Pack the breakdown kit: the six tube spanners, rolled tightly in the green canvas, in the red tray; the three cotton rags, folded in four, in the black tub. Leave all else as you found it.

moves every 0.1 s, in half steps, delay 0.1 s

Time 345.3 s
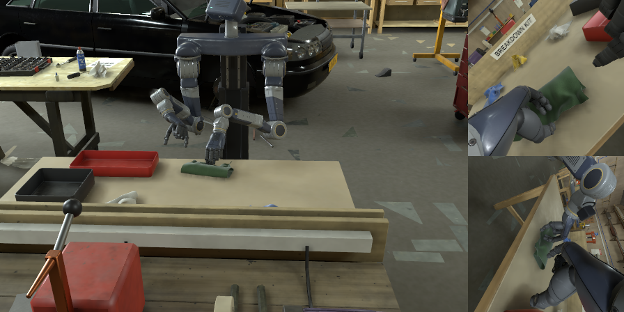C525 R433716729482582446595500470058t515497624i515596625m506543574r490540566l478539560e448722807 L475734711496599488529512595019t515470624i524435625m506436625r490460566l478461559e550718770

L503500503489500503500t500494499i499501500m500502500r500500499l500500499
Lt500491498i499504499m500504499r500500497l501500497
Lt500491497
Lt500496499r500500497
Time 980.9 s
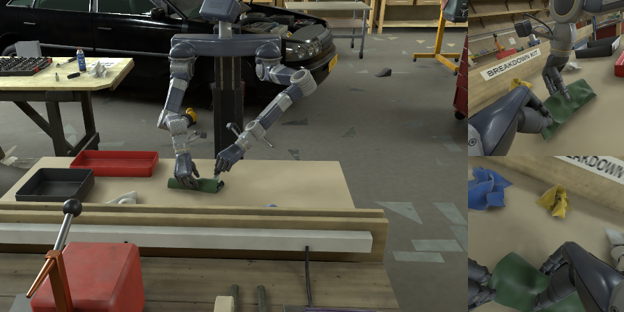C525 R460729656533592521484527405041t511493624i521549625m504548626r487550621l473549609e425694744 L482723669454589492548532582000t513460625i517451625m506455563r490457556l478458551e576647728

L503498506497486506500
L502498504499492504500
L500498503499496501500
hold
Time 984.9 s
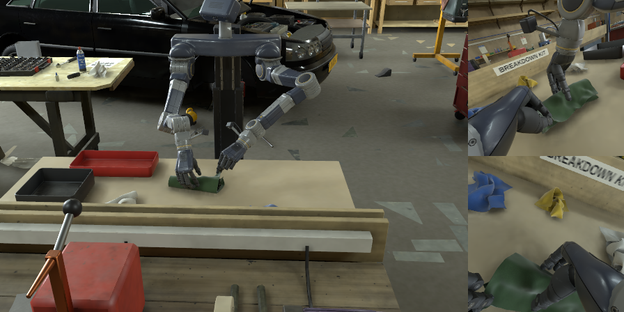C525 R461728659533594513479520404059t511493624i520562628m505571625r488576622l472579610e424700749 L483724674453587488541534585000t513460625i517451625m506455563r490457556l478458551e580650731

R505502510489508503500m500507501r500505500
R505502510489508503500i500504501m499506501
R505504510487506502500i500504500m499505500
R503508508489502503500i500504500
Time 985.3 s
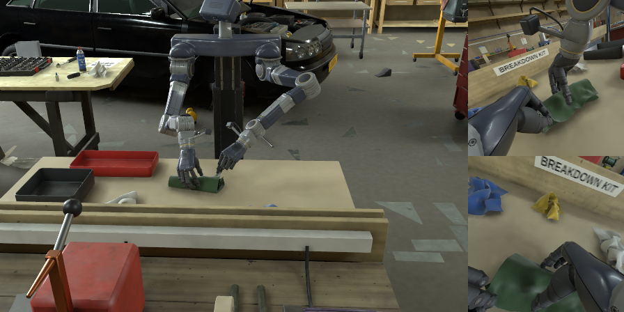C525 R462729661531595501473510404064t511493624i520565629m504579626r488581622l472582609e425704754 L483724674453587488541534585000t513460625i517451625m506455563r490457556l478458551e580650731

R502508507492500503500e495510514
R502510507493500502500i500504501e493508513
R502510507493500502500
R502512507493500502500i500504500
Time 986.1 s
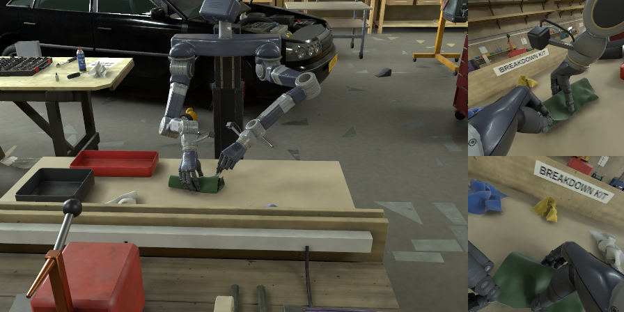C525 R463733662528596492473500404069t511493624i520575629m504580625r488581622l472582609e424709760 L483724674453587488541534585000t513460625i517451625m506455563r490457556l478458551e580650731

Ri500504500
Ri500504500
Ri500504500
Ri500504500
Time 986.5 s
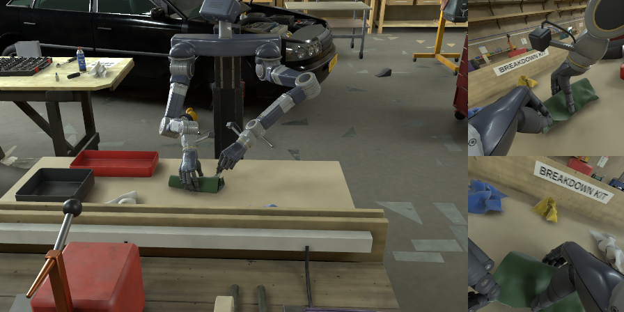C525 R463733662528596492473500404073t511493624i521580629m504580625r488581622l472582609e424709760 L483724674453587488541534585000t513460625i517451625m506455563r490457556l478458551e580650731

Ri500504500
Ri500504500
Ri501504500
Ri501504500 L500500503
Ri500504500 L500502506
Ri500504499 L500502506
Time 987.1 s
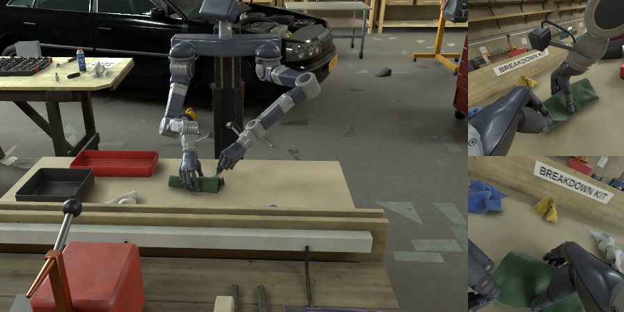C525 R463733662528596492473500404076t511493624i521587629m504580625r488581622l472582609e424709760 L483724674453587488541534585000t513460625i517451625m506455563r490457556l478458551e580651731

Ri500504499 L500504506
L502504507
R500498503i500504500 L500504508
L500504508
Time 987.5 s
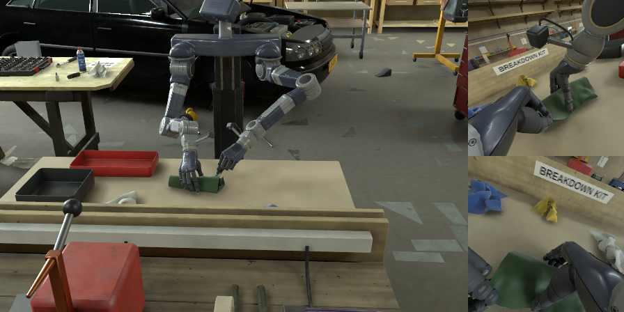C525 R463733662528596492473500404076t511493624i521588629m504580625r488581622l472582609e424709760 L484725675452587488541534585000t513460625i517451625m506455563r490457556l478458551e581652731

Ri500504499 L500504508
R499498501i500504499 L500502506
Ri500504499
Ri500504499m500499500r500499500l500499500
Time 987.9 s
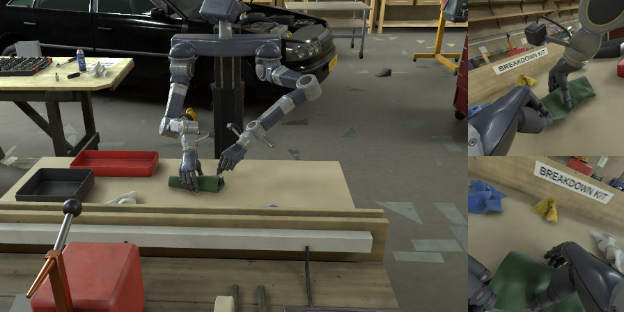C525 R463733662528596492473500404079t511493624i521593627m504580625r488581622l472582609e424709760 L484726676452587488540534585000t513460625i517451625m506455563r490457556l478458551e581653732

Ri500499500m500495501r499494500l500495500
Ri501491501
Rm500494500r500494500l500495500
Ri500491501m500493499r500494500l500496500
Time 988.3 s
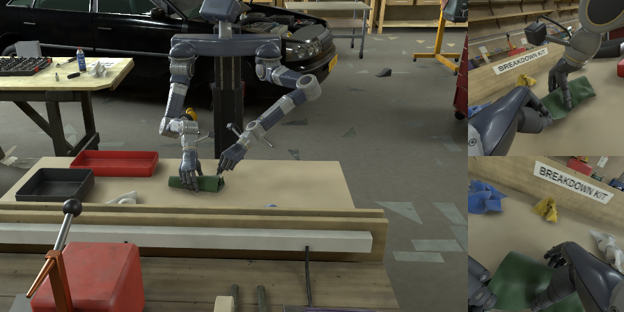C525 R463733662528596492473500404073t511493624i522587628m504575626r487575622l472577609e424709760 L484726676453587488541534585000t513460625i517451625m506455563r490457556l478458551e581653732

Ri500491500m500493499r500494500
Ri499491500m500494499r500495500
hold
Ri500495499
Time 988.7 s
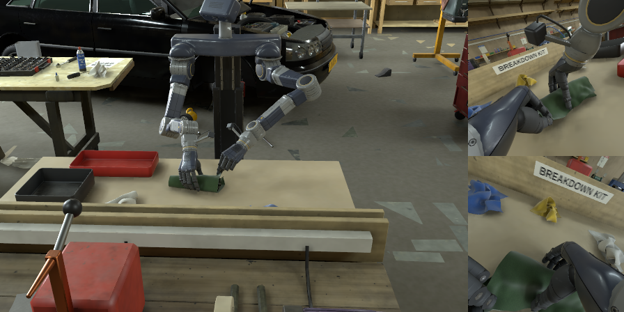C525 R463733661528596492473500404066t511492624i521577628m504570626r487569622l472574609e424709760 L484726676453587488541534585000t513460625i517451625m506455563r490457556l478458551e581653732

hold
Ri500497499
Ri500496499
hold
Ri500497499
Ri500497499
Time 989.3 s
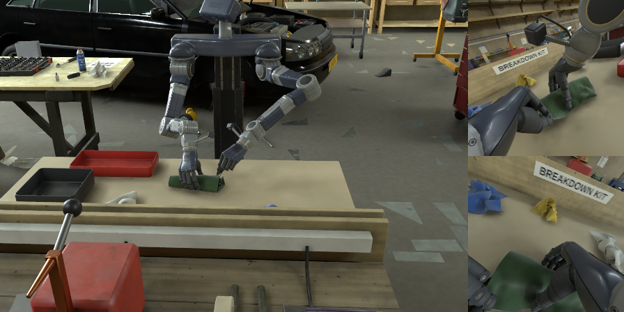C525 R463733662528596492473500404062t511492624i521569626m504569625r487569622l472574609e424709760 L484726676453587488541534585000t513460625i517451625m506455563r490457556l478458551e581653732

hold
L500500503
L502500504
L503502506
L503504506
L503504506
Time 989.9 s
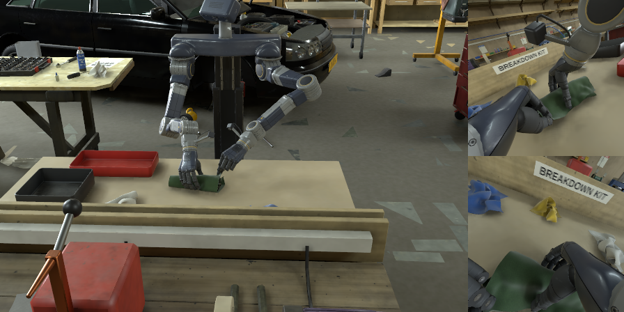C525 R463733662528596492473500404062t511492624i521568626m504569625r487569622l472574609e424709760 L484727676453587488541534585000t513460625i517451625m506455563r490457556l478458551e582654732

L505504507
L505504507
L502504507
L502504507
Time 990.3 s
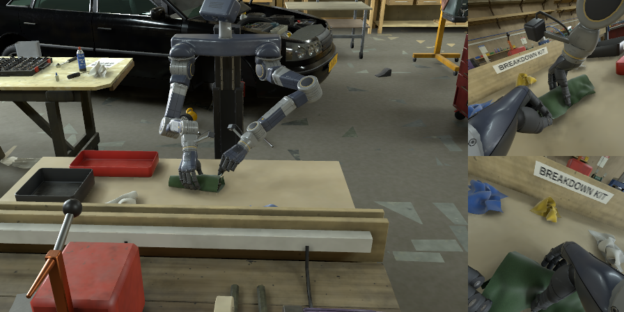C525 R463733662528596492473500404061t511492624i521568626m504569625r487569622l472574609e424709760 L485728677453587487541534585000t513460625i517451625m506455563r490457556l478458551e583655733

R500500503 L503504506
L503504506
L503502506
L503502506
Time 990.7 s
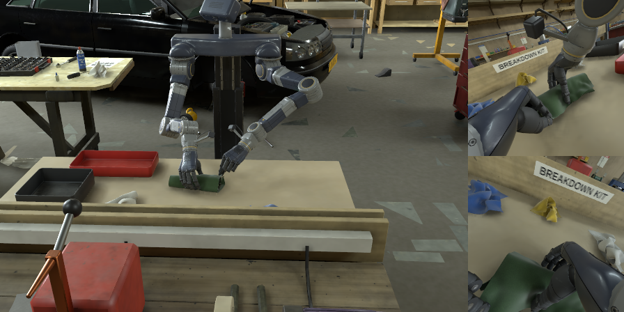C525 R463733662528596492473500404061t511492624i521568626m504569625r487569622l472574609e424709760 L486729678452587488541534585000t513460625i517451625m506455563r490457556l478458551e584656734

hold
hold
hold
hold
R499492501
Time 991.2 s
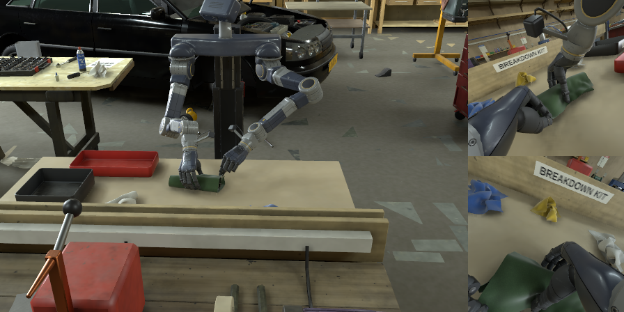C525 R463733662528596492473500404061t511492624i521568626m504569625r487569622l472574609e424709760 L486729679452587488541534585000t513460625i517451625m506455563r490457556l478458551e584657734

R497484500
R497476500
R497472500
R496470502497500500500
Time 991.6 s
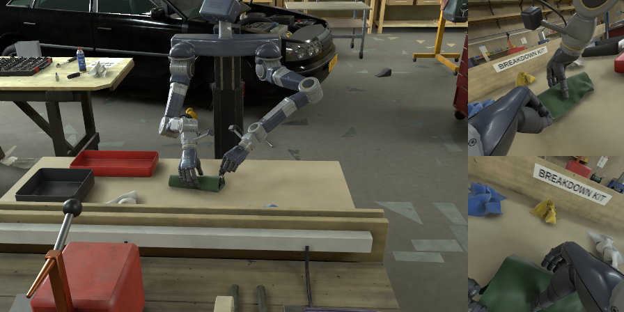C525 R462729661528596492473500404060t511492624i521568626m504568625r487568622l472574609e424708758 L486729679453587488541534585000t513460625i517451625m506455563r490457556l478458551e584657734

R495472506496498499500
R496482507
hold
hold
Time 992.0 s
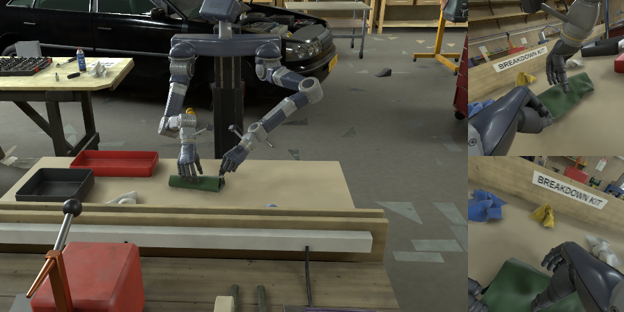C525 R462725662529595491474498403060t511493624i521568626m504568625r487568622l472574609e423708759 L486729679453587488541534585000t513460625i517451625m506455563r490457556l478458551e584657734

R497492506497500500500
R496484510494498497500
R493478513493498496500
R492474514491498498500
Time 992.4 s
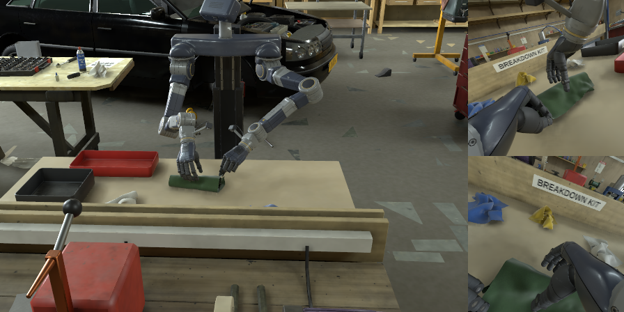C525 R461722663530594487475495403060t511493624i521568626m504568625r487568622l472574609e422709761 L486729678452587488541534585000t513460625i517451625m506455563r490457556l478458551e584657734

R492474517491498498500
R491474516491498498500
R492476514491498498500
R495476514491498498500
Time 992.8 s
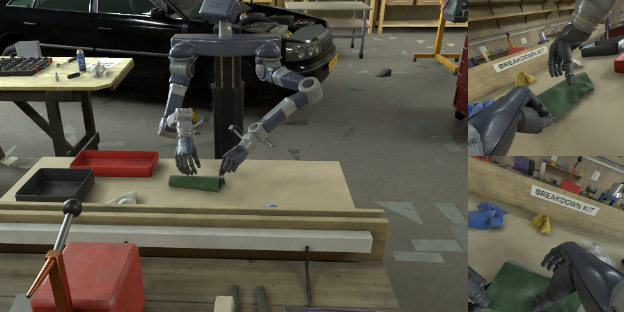C525 R459716666532593482476489404060t511493624i521568626m504568625r487568622l472574609e422711764 L486729679452587488541534585000t513460625i517451625m506455563r490457556l478458551e584657734

R495482512494498497500
R496488507496498499500
hold
hold
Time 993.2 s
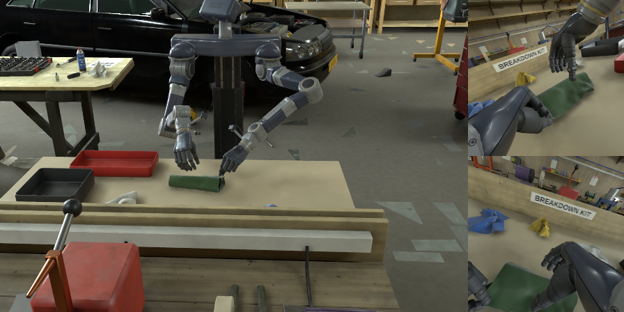C525 R459714667533592479477486404060t511493624i521568626m504568625r487568622l472574609e421712766 L486729678453587488541534585000t513460625i517451625m506455563r490457556l478458551e584657734

hold
Ri500502500m500499500
Rt501499500i499511502m501492496r501494497l501498500
Rt502497500i496525502m501479477r502479484l503485495
Rt504496499i496528499m502478461r502474467l506469480
Rt503496499i497523496m500488460r502480453l506469462
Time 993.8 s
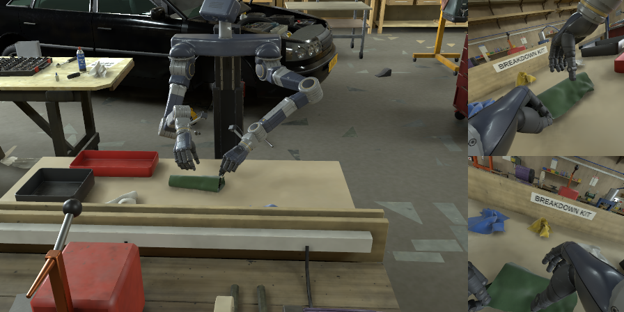C525 R459714667533592479477486404063t512491624i520587628m506551610r489553611l474563607e421712766 L486729679453587488541534585000t513460625i517451625m506455563r490457556l478458551e584657734

R500498503i497515496m501496477l504483459
Ri498510497m501499489r501499484l501496475
Ri498506498m500500495r500500497l500500491
Ri499503499r500501496l500500495
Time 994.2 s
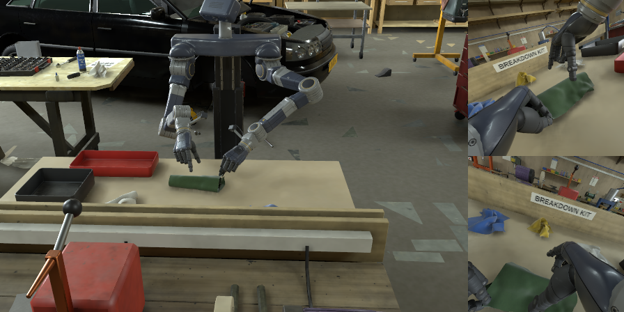C525 R459714667533592479477486404071t515487623i516604624m506543577r490539570l479539563e421712766 L486729679453587488541534585000t513460625i517451625m506455563r490457556l478458551e584657734

hold
Rt500508501i500497501
R502498507497500500500t500516502i500489502 L500494500
R502498513494498500500t500515501i500489501 L499488499
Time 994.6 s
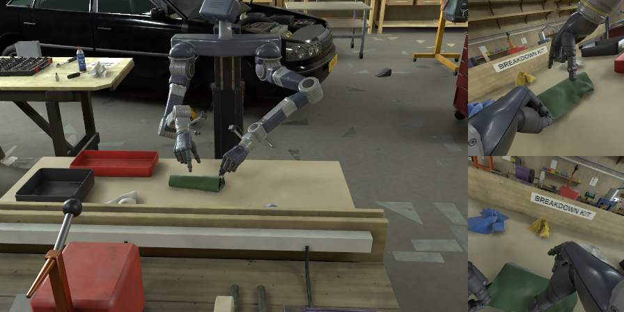C525 R459714668533592478477485404062t515496624i515601625m506544575r490540567l479539559e421712766 L486729678453587488541534585000t513460625i517451625m506455563r490457556l478458551e584656734

R502500518493498502500t500512500i500487500 L496482496501500501500
R501500523493498502500t500511500i500489500 L497480494
R502500524492498500500t500513500i500488500 L497480492500500503500
R502500524490498502500t500513500i500488500 L497478492500502503500
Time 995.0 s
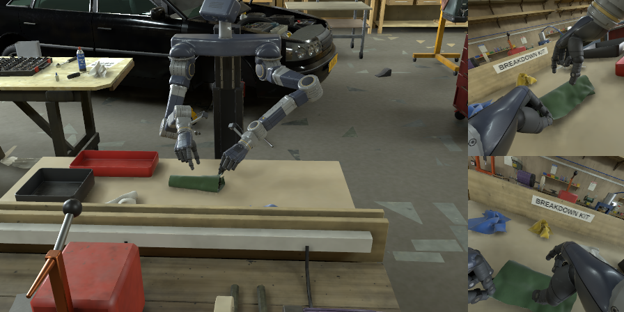C525 R459714671533591474479481404040t515510625i515586626m506544575r490540567l479539559e422715772 L485726677452587488540534585000t513460625i517451625m506455563r490457556l478458551e583653733

R502502524490498502500t500509500i500489500 L497478492
R504500522490498502500t500500499i500497500r500500499 L495480493500500503500
R504502522490498502500t500507499i500491499m500500498r500500498l500501499 L494482492501500501500
R504504522490498502500t500499500i499499500m501500500r499500500l500501500 L495482490504500501500
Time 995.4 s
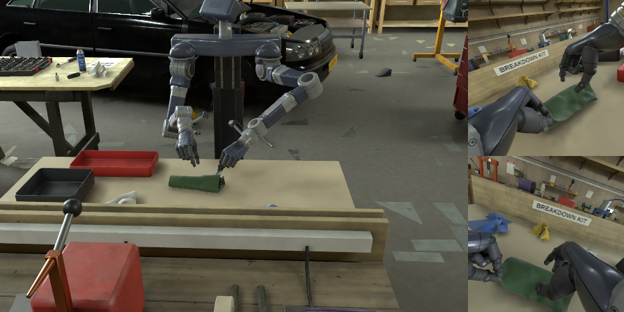C525 R460714675532589468480473406026t515519624i516576626m506544574r490540566l479539559e425719780 L484721675450586489540534585000t513460625i517451625m506455563r490457556l478458551e582649732

R504504520492500500500t500506499i500492499m500500499r500500499 L494482489504502501500
R504504520492500500500t500499500i499500500m500500501r500500501l500500501 L495482487504500498500
R505506518492500503500t501505499i501494499m500499500r500500499l501500500 L492482488504500498500
R504506517492500503500t500498501i500502501m500500501r500500501 L492482488506500500500
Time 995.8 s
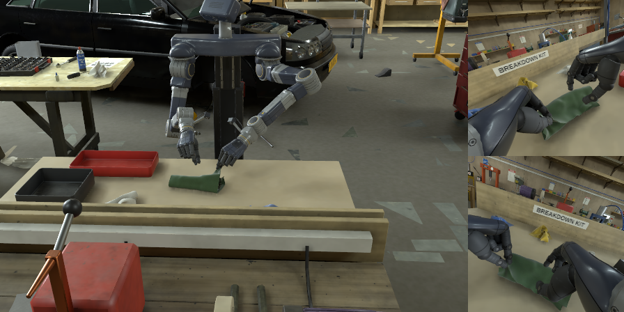C525 R461715679531587462481467408019t515523624i515570625m506544574r490540566l479539559e427721787 L483718672450586492541531586000t513460625i517451625m506455563r490457556l478458551e579643730

R505508518490500502500 L494484486
R504508520490500502500 L494484486504500498500
R505506518490500502500 L492484488506502500500
R504504517493500502500 L494484489
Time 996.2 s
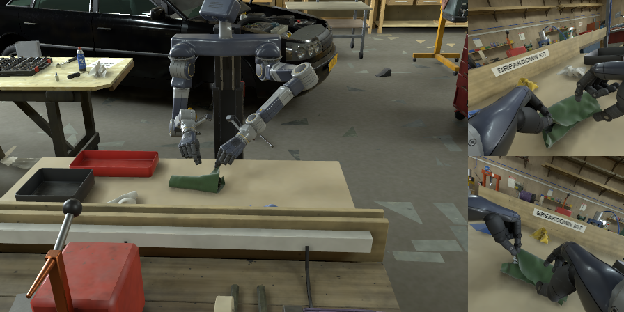C525 R462717683529585456482460410022t515521625i515572626m506544574r490540566l479540559e431723796 L482714669451587496541528587000t513460625i517451625m506455563r490457556l478458551e574637728

R503504514494500500500 L497488492503500500500
R502502510 L497492494
R500500506497500500500
R500500503 L499498501
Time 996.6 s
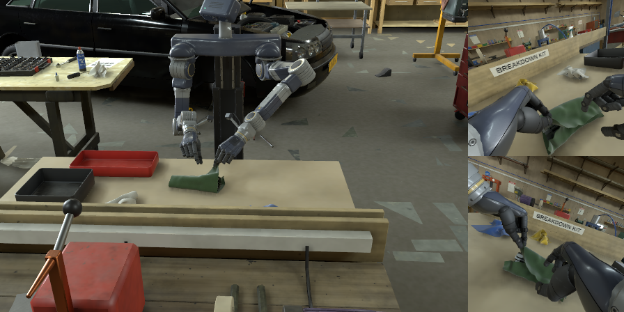C525 R462717685529583453482457412022t515521625i515572626m506544574r490540566l479540559e433723799 L481712667450587498541526587000t513460625i517451625m506455563r490457556l478458551e572635728

hold
hold
L500498503
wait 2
L497492500503500500500
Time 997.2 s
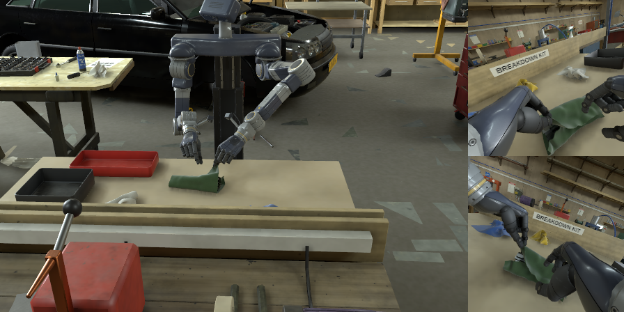C525 R462718685529583453482456412022t515521625i515572626m506544574r490540566l479540559e433723800 L481712667450587498541526587000t513459625i517451625m506455563r490457556l478458551e572635728

L496488499
L494484497504500501500
L496482496506500500500
L496480496506502500500
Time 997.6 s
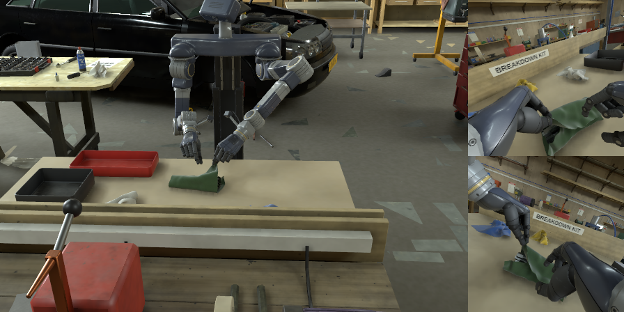C525 R462718685529583453482456412022t515521625i515572626m506544574r490540566l479540559e433723800 L480709666450587501541523588000t513459625i517451625m506455563r490457556l478458551e569630728

L494480497504502501500
L496486499
L497490500503500500500
hold
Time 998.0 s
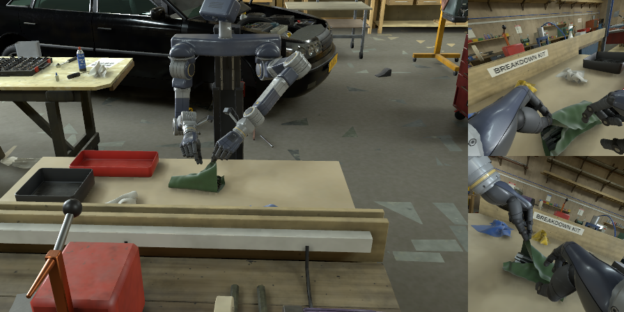C525 R462718685529583453482456412022t515521625i515572626m506544574r490540566l479540559e433723800 L479706665450586504542521588000t513459625i517451625m506455563r490457556l478458551e567627728

hold
hold
hold
R501498499499504501500t500496500i500504500
R504498493494508503500
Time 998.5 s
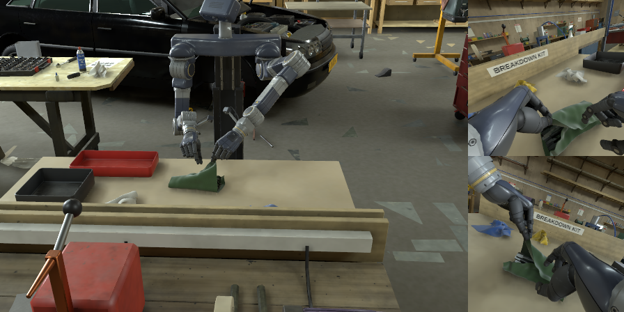C525 R462718685529583452482456412022t515521625i515572626m506544574r490540566l479540559e433723799 L479706665450586504542520588000t513459625i517451625m506455563r490457556l478458551e566626728

R505500488492510503500
R507500487490512502500
R507498487489514503500
R507498487489512503500
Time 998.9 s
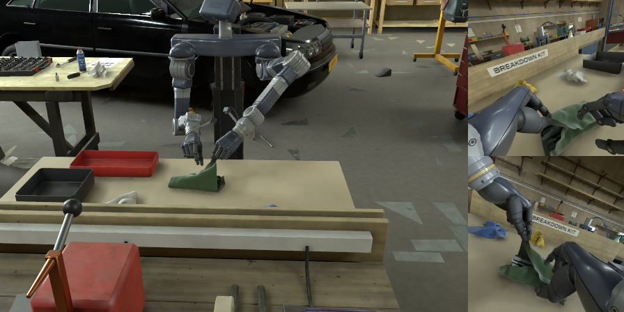C525 R463718681523581445475450417028t515517625i515576626m506544574r490540566l479540559e433723799 L479706665450586504542520588000t513459625i517451625m506455563r490457556l478458551e566626728

R507498487490512505500
R507498487490514505500
R509500487489512503500
R509500487490510502500
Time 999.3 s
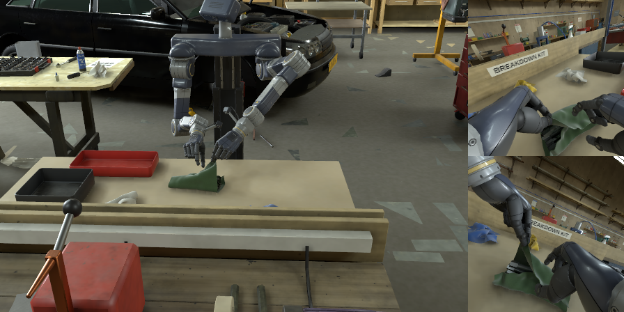C525 R464717678515577437469443424028t515517625i515576626m506544574r490540566l479540559e433723796 L479706665450586504542520588000t513459625i517451625m506455563r490457556l478458551e566626728

R508502486493510502500
R507502487494508503500
R507502487494508503500
R507502487496508502500
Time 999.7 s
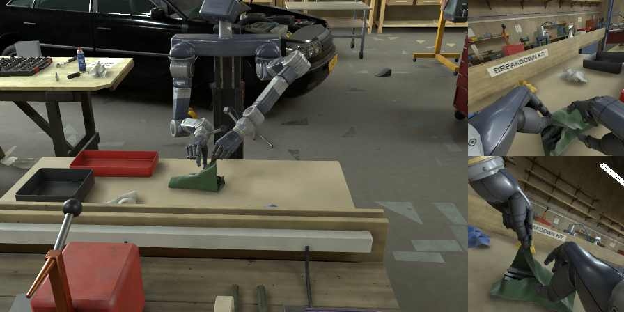C525 R466718674509573433466439429028t515517625i515576626m506544574r490540566l479540559e432722792 L479706665450586504542520588000t513459625i517451625m506455563r490457556l478458551e566626728

R507502487496506502500
R505502488497506503500
R505502491497506503500
R504500496
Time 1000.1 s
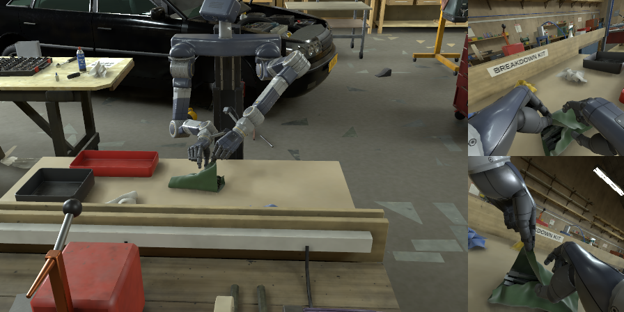C525 R467718671504572430463436432028t515517625i515576626m506544574r490540566l479540559e432722787 L479706665450586504542520588000t513459625i517451625m506455563r490457556l478458551e566626728

hold
hold
hold
R496500496499500499500
R494502492
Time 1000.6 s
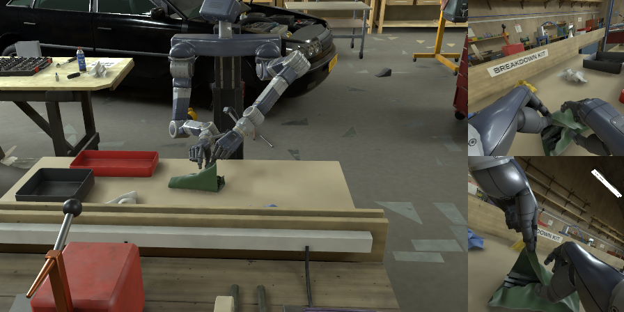C525 R467719670503571430462436433028t515517625i515576626m506544574r490540566l479540559e432722787 L479706665450586504542520588000t513459625i517451625m506455563r490457556l478458551e566626728

R495502493
hold
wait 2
Rt500507500i499493500
hold
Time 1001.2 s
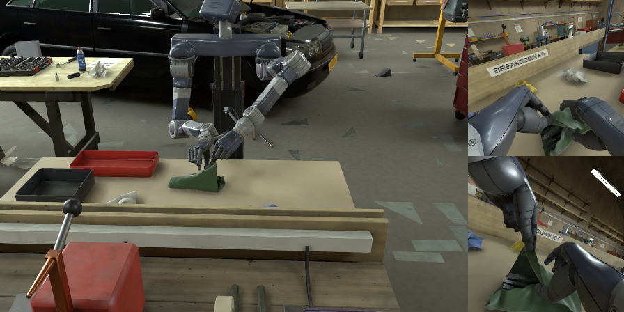C525 R467719669503571430462436433027t515517625i515576626m506544574r490540566l479540559e432721786 L479706665450586504542520588000t513459625i517451625m506455563r490457556l478458551e566626728

Rt500506500i500492500
Rt500505500i500492500
Rt500505500i501492500
Rt500505500i501492500
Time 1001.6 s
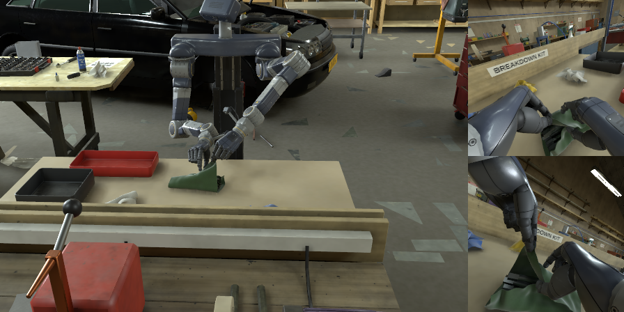C525 R467719669504571430462436433014t515525625i515566626m506544574r490540566l479540559e432721786 L479706665450586504542520588000t513459625i517451625m506455563r490457556l478458551e566626728

Rt500505500i501492500
Rt500505500i501492500
Rt500505500i501492499
Rt500506499i501492498
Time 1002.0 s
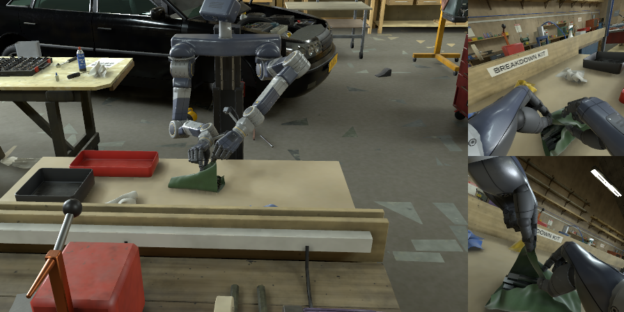C525 R467719669504571430462436433003t515531625i516556627m506544574r490540566l479540559e432721786 L479706665450586504542520588000t513459625i517451625m506455563r490457556l478458551e566626728

Rt500506499i501493498
Rt500505500
Rt500504500
Rt500506500
Rt500507499
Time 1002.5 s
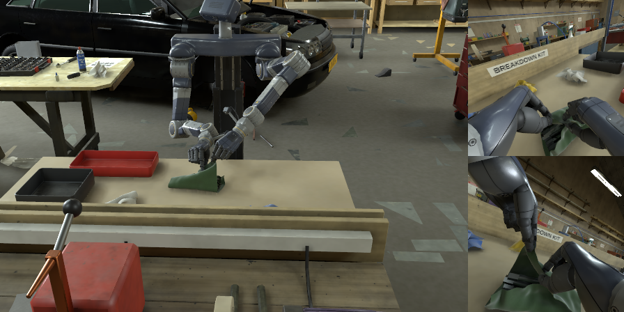C525 R467719669504571430462436433000t514537625i517551625m506544574r490540566l479540559e432721786 L479706665450586504542520588000t513459625i517451625m506455563r490457556l478458551e566626728

Rt500508499
Rt501507499i500499500
Rt503519493i503484494m500500498r500500498l500500499
Rt505533483i506469483m500500497r500500497l500500497
Rt507544474i509459473m500500497r500500497
